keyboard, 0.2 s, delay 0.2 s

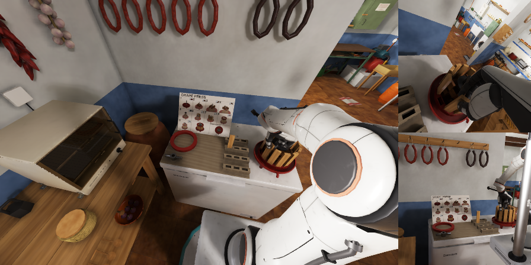R 411 594 469, 2 100 0, 94 -2 34, 8, tips 21 52 176, 33 82 178, 9 82 177, -15 61 80, -31 59 73. Base. Head 12 46. Camera 1637, 0 72 69, 100 0 0

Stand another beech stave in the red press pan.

> f5 x8
